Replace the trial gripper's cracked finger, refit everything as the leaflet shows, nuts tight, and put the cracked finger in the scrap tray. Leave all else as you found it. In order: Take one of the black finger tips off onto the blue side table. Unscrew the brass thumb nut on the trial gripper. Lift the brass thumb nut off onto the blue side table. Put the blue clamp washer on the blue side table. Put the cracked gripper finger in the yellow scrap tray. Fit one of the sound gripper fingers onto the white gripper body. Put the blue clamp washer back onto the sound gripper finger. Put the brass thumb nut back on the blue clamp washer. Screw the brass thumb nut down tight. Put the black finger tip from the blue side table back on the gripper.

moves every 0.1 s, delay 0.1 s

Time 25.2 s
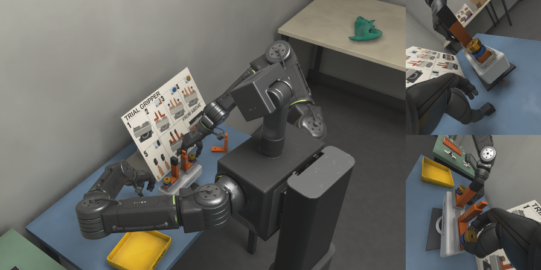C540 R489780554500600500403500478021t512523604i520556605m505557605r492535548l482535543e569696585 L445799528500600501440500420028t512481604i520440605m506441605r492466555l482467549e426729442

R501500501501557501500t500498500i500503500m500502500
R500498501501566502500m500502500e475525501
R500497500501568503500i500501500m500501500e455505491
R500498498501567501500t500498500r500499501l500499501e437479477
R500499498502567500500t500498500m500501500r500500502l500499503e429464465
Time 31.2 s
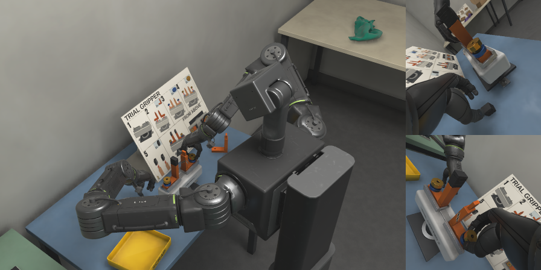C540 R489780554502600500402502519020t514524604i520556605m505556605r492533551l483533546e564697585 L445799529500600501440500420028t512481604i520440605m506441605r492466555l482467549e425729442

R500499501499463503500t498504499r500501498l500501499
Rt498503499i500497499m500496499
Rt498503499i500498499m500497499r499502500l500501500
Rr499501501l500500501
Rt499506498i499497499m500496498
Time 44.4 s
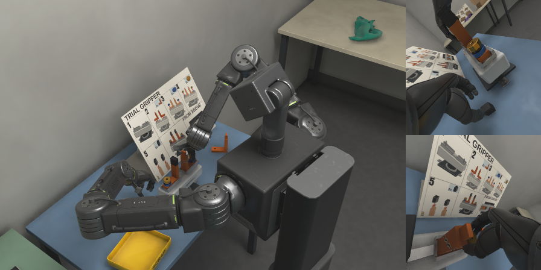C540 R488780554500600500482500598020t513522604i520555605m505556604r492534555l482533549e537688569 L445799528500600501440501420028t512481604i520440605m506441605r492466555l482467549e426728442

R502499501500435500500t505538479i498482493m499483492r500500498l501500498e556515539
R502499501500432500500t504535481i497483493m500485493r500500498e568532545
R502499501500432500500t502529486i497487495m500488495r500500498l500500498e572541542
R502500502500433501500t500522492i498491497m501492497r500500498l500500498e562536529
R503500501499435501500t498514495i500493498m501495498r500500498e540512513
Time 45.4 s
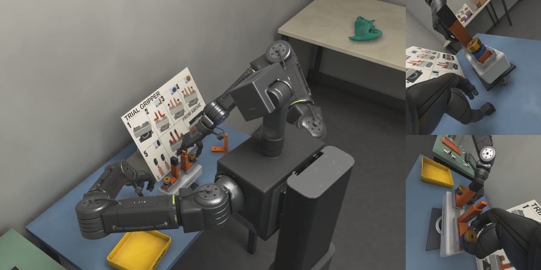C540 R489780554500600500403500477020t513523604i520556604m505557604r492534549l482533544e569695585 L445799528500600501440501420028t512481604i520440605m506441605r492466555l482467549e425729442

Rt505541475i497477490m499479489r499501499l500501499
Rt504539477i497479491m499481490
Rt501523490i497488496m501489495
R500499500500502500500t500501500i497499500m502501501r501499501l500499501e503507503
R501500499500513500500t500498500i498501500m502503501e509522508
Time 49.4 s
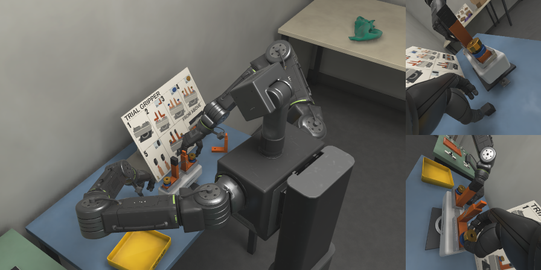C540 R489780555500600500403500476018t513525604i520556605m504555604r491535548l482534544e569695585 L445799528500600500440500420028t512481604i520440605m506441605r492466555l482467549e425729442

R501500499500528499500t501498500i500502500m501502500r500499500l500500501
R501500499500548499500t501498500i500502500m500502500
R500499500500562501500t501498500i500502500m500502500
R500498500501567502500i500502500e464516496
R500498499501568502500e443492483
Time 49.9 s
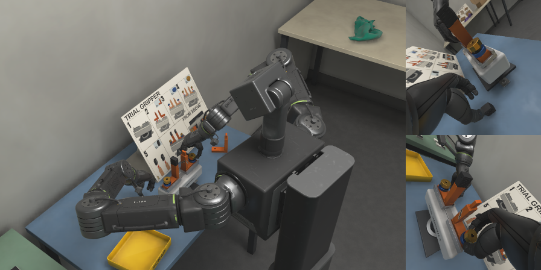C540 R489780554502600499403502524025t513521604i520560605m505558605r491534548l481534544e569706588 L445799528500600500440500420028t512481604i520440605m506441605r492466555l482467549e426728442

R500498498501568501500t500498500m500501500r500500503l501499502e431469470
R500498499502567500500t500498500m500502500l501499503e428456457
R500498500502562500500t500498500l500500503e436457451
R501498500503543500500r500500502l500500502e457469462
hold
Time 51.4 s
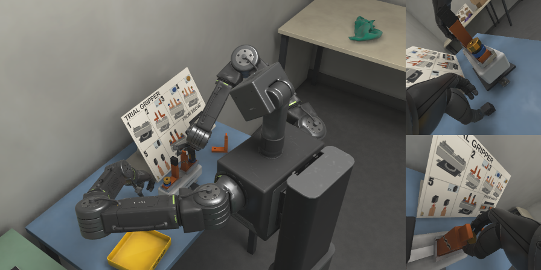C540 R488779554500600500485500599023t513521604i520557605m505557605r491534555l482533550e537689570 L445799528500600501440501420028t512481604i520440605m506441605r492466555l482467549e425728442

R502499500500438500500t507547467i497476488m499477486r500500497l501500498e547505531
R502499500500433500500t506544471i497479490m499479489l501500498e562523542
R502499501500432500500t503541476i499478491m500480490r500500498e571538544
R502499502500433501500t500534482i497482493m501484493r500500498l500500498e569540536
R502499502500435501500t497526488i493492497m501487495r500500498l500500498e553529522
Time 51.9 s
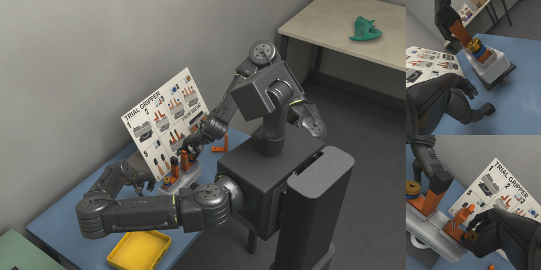C540 R489780554502600500415502553013t518526603i525550603m503555604r492534552l483533547e557693582 L445799528500600501440500420028t512481604i520440605m506441605r492466555l482467549e425729442

R502500501499439501500t495519493i493496499m501490497r500500498
R500499502499456502500t494509497i496497499m501493498r500500498l500500498
R499498503499477503500t494504499i497498500m501494498r500501498
Rt495503499i498500500m501495498r500501498l500501498
R500499503t495503499i499500500m501497499l500501499
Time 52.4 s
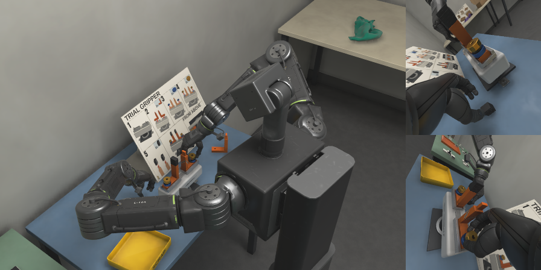C540 R489780554501600500403501477018t515524604i521553605m505557605r492534549l482533544e568695585 L445799528500600501440501420028t512481604i520440605m506441605r492466555l482467549e425729442

Rt496503499i499500500r500501500l500501500
hold
R501500501500502500500t499502500i500499500m499498500
R501500501500505500500t501500500i500499500m499500500r500499500e504511504
R502501500500522499500t501500500i501500500m499501500e510528510
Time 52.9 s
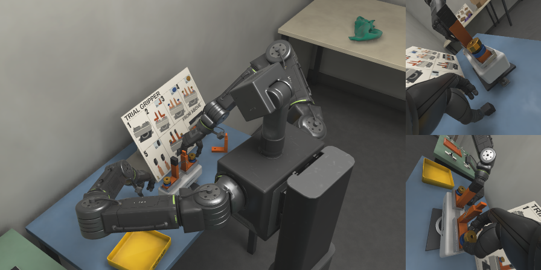C540 R489779554500600500403500476022t514522604i520556605m506557605r492535549l482534544e569695585 L445799528500600501440500420028t512481604i520440605m506441605r492466555l482467549e426729442

R502501500501543499500t500499500i500501500m500502500
R501499501501559501500t500498500i500502500m500503500
R499497501501566502500t500496500i499503500m500503500e470521499
R499497500501568502500i499502499m500502499e449499488
R500499499501568501500l500499500e434474474
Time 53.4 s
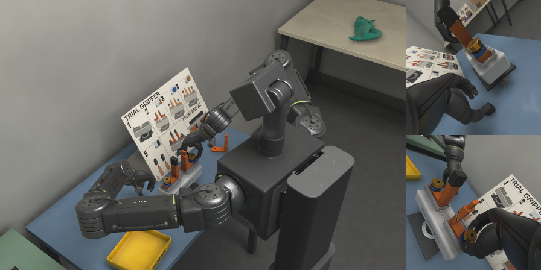C540 R489780555501600499407502538027t515520604i520559606m505560605r492534548l482534544e567707588 L445799529500600500440500420028t512481604i520440605m506441605r492466555l482467549e425728442

R500499499502567500500t499499500i500501500r500500502l500500502e428460461
R500499499502566500500t498499500r500501504l500500503e431455451
R501497500502549500500r500500504l500499503e451465458
R501497500502527500500m500500501l500500501
Rr500500502l500500501
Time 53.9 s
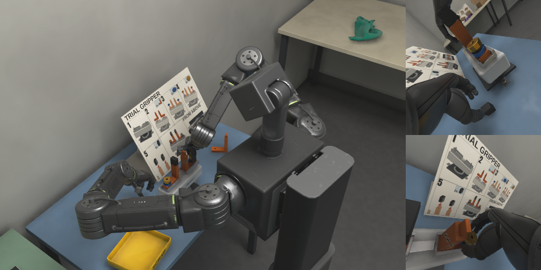C540 R488780554499600499479501598031t513518604i520561605m505561605r492534552l482534547e540693574 L445799528500600501440501420028t512481604i520440605m506441605r492466555l482467549e425728442

Rr500500502l500500502
R502500500r500500503l501499503
Rt500501500i500498500m500498500
Rt500504500i500495500m500494500
Ri500495500e498495496
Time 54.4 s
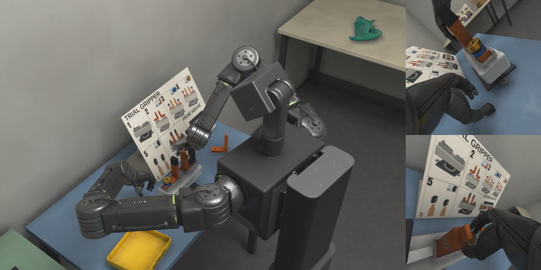C540 R488779554500600500487500599031t513518604i520561605m505561606r492534555l482533549e537691571 L445799528500600501440500420028t512481604i520440605m506441605r492466555l482467549e425728442

R501500500500499500500t500504500e497492494
R501500500500497500500t500510498i499495499m500495498r500500499e498490493
R501499500500480500500t503529489i498486495m499487494r500500497l500501498e509490501
R501499501500458500500t505540478i497478491m499480489l500500498
R502499501500441500500t504536482i498481492m499483491l501500498e542500527
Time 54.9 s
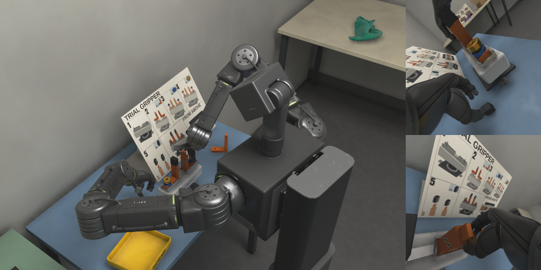C540 R488780554500600500480500598019t513523604i520555605m505555605r492534555l482533549e537688570 L445799528500600501440501420028t512481604i520440605m506441605r492466555l482467549e425729442

R502499500500434500500t503532485i498483494m500485493r500500498l501500498e558518540
R502499500500433500500t502526490i499487496m501489496r500500498e568536545
R502499501500432501500t500518494i498491497m502492497r500500498l500500498e570541539
R502500501500434501500t499512496i499493498m501494498r500500498l500500498e558533526
R502500500499437501500t498508498i499495499m501496499r500500498e534508510
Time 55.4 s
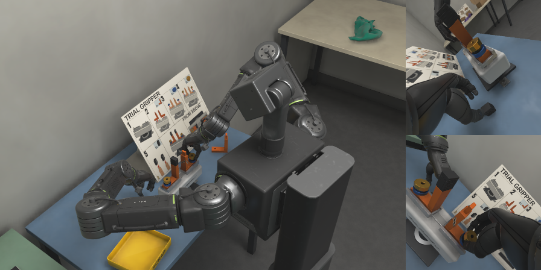C540 R489780554502600500408502540018t514524604i521555605m505554605r492534551l483533546e561696584 L445799529500600500440500420028t512481604i520440605m506441605r492466555l482467549e425728442

R501499500499451502500t497504499i499496499m500496499r500500498l500501498
R500499501499471502500t498502499i499496499m501496499r499501498l500501499
R500499501t499502499i499497499m500497499r499501499
Rt499502500r499501500l500500501
Rt500507499i499495499m500495499r500501501
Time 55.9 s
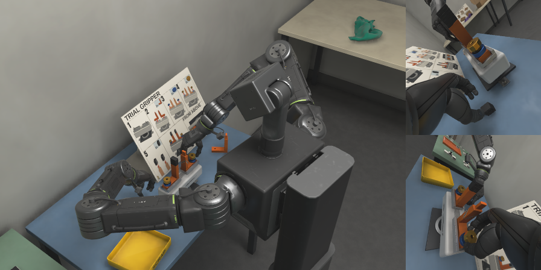C540 R488779554500600500403500476021t513522604i521556605m505555605r492535549l482534544e568695585 L445799528500600501440500420028t512481604i520440605m506441605r492466555l482467549e425728442

Rt501515496i498491498m500492497
R501500500500501501500t500508498i499495499m500496499
R501499500500503501500t500499500i500501500m500501500r500499499l500500499
R502500499500516500500t500498500m500502500e509524508
R502501499500536499500t500497500i500502500m500502500
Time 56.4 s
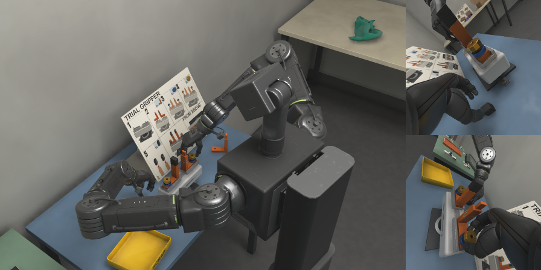C540 R488779554500600500403500477021t513522604i521556605m505555605r492535549l482534545e569695585 L445799528500600501440500420028t512481604i520440605m506441605r492466555l482467549e426728442

R502500500500555500500t500497500i500502500m500502500
R500498501501565501500t500497500i500503500m500502500e474526501
R499497500501568502500t500499500e455506492
R499498498501568501500e436482478
R500499498501567501500m500502500r500500503l500500502e429462464
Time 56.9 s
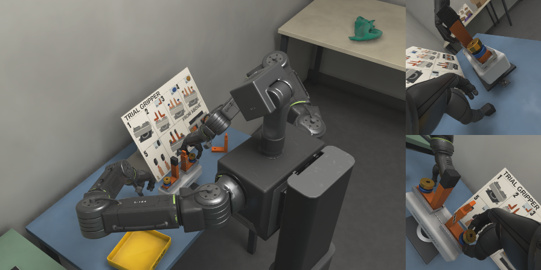C540 R489780555501600499414502551028t512519604i521560606m505559605r492534549l482534544e564707587 L446799529500600500440500420028t512481604i520440605m506441605r492466555l482467549e425728442

R500499499502567500500t500499500i499501500l500500503e428455452
R501498500503555500500e445461455
R501497500502534500500r500500502l501498503
Rl501499503
R502499501r500500502
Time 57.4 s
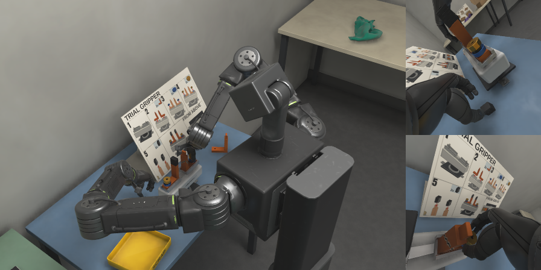C540 R488779554499600500484500599030t512518604i520561606m505561606r492534552l482533547e538692573 L445799528500600501440501420028t512481604i520440605m506441605r492466555l482467549e425729442

Rr500500502
Rl500500501
Rt500504501i500494500m500495500r500500502e498496497
hold
R502500500500499500500t500504500e496493493
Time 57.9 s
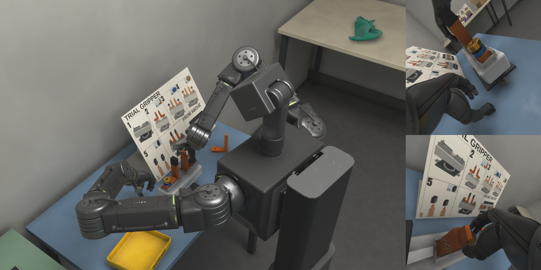C540 R488779554500600500488500599029t512518604i520560606m505560606r492534555l482533550e537692572 L445799528500600501440500420028t512481604i520440605m506441605r492466555l482467549e425729442

R502500500500498500500t501513497i499494499m500494498r500500499e497491493
R501500500500486500500t500503500i500500499m500499500r500499500e504489497
R501499501500464500500t500503500r500500501
R502499501500446500500r500500501e537497522
R503499500500436500500t500504499e553512536
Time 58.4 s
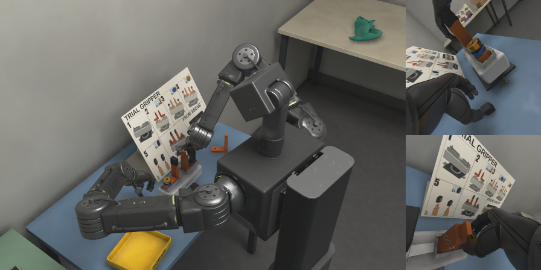C540 R488779554500600500471500596023t513521605i520556605m505556606r492533555l482533550e539687570 L445799528500600501440501420028t512481604i520440605m506441605r492466555l482467549e425729442

R503500500500432500500i500500501e566530544
R502500500500432500500t499504499e570541542
R502500501500433501500t498504499e563538531
R502500501499436501500i500498500e543519516
R501499500499445502500i500497499m501499499
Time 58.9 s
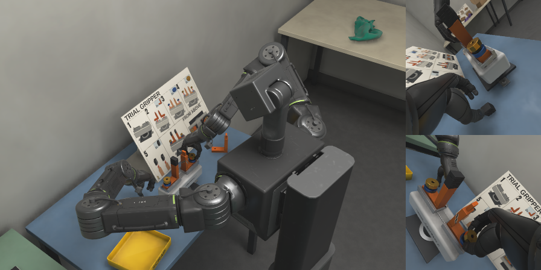C540 R489780554502600500404502527022t513523605i520558606m505557606r492534556l482533550e565698585 L445799529500600500440500420028t512481604i520440605m506441605r492466555l482467549e425729442

R499497500499465503500m501498499
R499497500i499495499m501497499
Rm500497499
Ri499496499m500497499
hold
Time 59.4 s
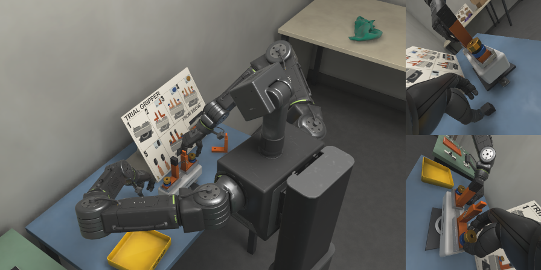C540 R489780554500600500403500477022t512522605i520557606m506557606r492534556l482533550e569695585 L445799528500600501440500420028t512481604i520440605m506441605r492466555l482467549e425728442

Rt500499499i499500499m500501499
R501499499500502500500t500497499i499503499m500503499
R502499499500510500500t500497499i499503499m500504499e507517506
R502500499500530499500t500497500i500503500
R502500500500550500500m500502501
R500499501501563501500
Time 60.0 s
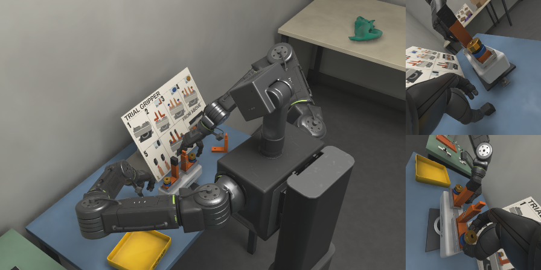C540 R489780554501600500401501490028t512519604i519560605m506560604r492534556l482533550e571700587 L445799528500600501440500420028t512481604i520440605m506441605r492466555l482467549e425728442

R499498500501567502500e461513495
R499498498501567501500e441488482
R499499498501567501500e430467469
R500499499502567500500e427454455
R501498500503561500500e437457452
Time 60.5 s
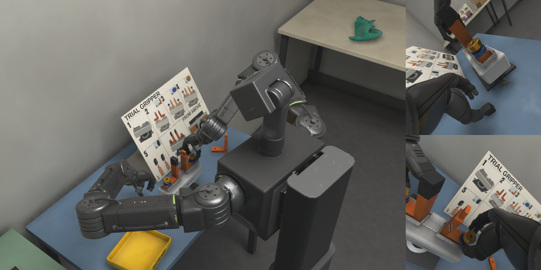C540 R489780554500600498437502577030t512518604i520561605m506561605r492534556l482533550e554703584 L445799529500600500440500420028t512481604i520440605m506441605r492466555l482467549e425728442

R501497500503540499500e460471464
R502498500502519499500
hold
R502500501500501500500
hold
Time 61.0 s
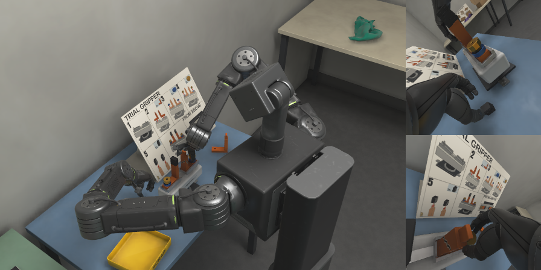C540 R488779554500600500487500599030t512518604i520561605m506561605r492534556l482533550e537691571 L445799528500600501440500420028t512481604i520440605m506441605r492466555l482467549e425728442

Rt500503501i500497501m500496500
Rt500504501i500496501m500495500e498496497
R501499499500499500500t500505500i500495500m500495500
R502499500t501510498i500496499m499496499r500500499e498491494
R502500500500492500500t500502500i500500499m500499500e501490495
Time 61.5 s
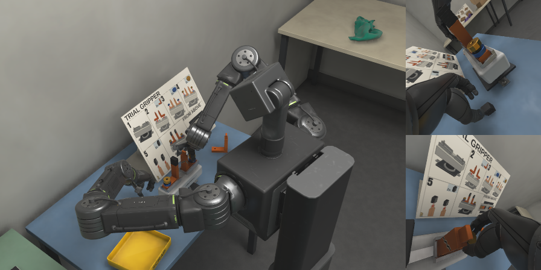C540 R488779554500600500487500599024t512520605i520557606m506557605r492534556l482533550e537690571 L445799528500600501440501420028t512481604i520440605m506441605r492466555l482467549e425728442

R501499501500471500500t500503500i500499500
R501499501500450500500t500501500i500501500
R502499500500437500500t501510497i500496499m500496498e549507533
R503500499500433500500t501518495i499493498m499492497r500500498l500500498e563526543
R503500500500432500500t500516495m499493497l501500498e570540544
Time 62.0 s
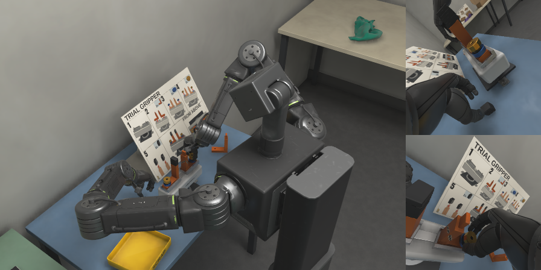C540 R488779554501600500442500581022t513521605i520556605m506556605r492534555l482533550e546687574 L445799528500600501440501420028t512481604i520440605m506441605r492466555l482467549e426728442

R502499501500433501500t500516495i499493498m499492497r500500497e566539534
R502500502499435501500t499515495l501501498e550526520
R502500501499440501500r500500498
R501499501499459502500i499492498m500491497r500500498l500500498
R500498502499479503500t498515495i499490497m501489496r500500498l500500498
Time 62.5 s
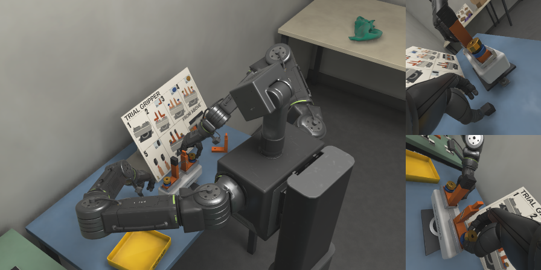C540 R489780554502600500400502494019t515525604i520556605m504556605r492534552l483533547e569698586 L445799528500600501440500420028t512481604i520440605m506441605r492466555l482467549e425729442

Rt498517495i499490497r500500498
Rt498517495r500500498l500500498
Rt497515495i499492498m499491497r500501498l500501498
Rt497511497i499494499m499494498
R501499500501502500500t499504499i499498499m500498499r500500501l500500501e502506503
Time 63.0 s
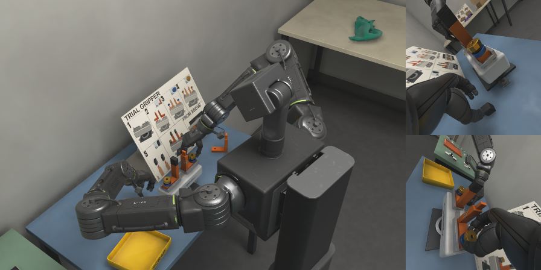C540 R489779554500600500403500476019t515524604i520555605m505556605r492534548l482534544e569694585 L445799528500600501440500420028t512481604i520440605m506441605r492466555l482467549e425729442

R501499500500506500500t500499500i500500499m501500500e505513505
R502500500500524499500t500499500i500501500m501501500
R502500500500545499500t500499500i500502500m500502500
R500499501501561500500t500498500i500502500m500502500
R499498501501567502500t500496500i500503500m500502499e468522499
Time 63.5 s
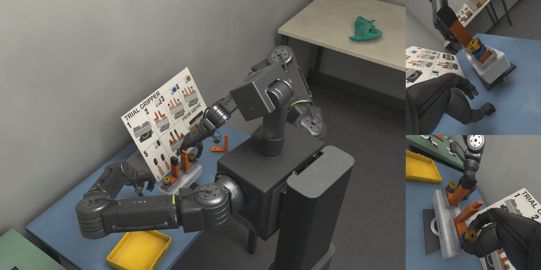C540 R489780554502600500400502510024t515522604i521558605m506559606r492534550l482533545e571702587 L445799528500600500440500420028t512481604i520440605m506441605r492466555l482467549e425729442

R499498500501568502500t500497500e449499488
R500499499501568501500t500497500m500501500r500500501l500500501e434474473
R500499499501567500500t499498500m499500500r500500502l500499503e428458459
R501498499502565500500e433455451
R501498500503547500500t498499500r500500502l500500503e453467460
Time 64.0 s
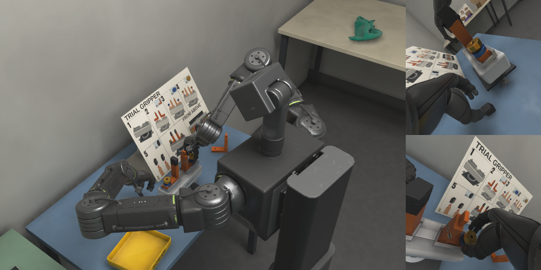C540 R488780554500600498457502590030t514518604i520561605m506561605r492534551l482533547e549700581 L445799529500600500440500420028t512481604i520440605m506441605r492466555l482467549e425729442

R501498500502525500500
Rt499500500r500500502
Rl500500501
Rr500500502
Rt500502500i499499500m500499500r500500502l501500501
